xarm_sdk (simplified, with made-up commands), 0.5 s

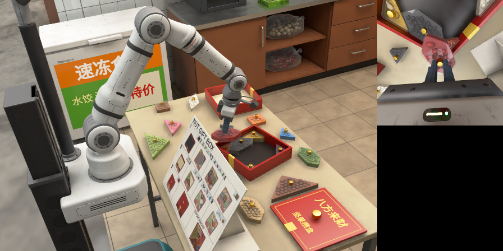R 525 19 123, -17 12 -98, -58 -81 0, 13. Base. Camera 42 -1162 983, 23 81 -55, 94 -33 -9
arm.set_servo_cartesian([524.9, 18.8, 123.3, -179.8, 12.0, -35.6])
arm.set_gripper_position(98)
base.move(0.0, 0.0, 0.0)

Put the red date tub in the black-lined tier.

arm.set_servo_cartesian([539.3, -41.5, 119.1, -179.8, 12.1, -81.5])
arm.set_gripper_position(0)
base.move(0.1, 0.0, 0.0)
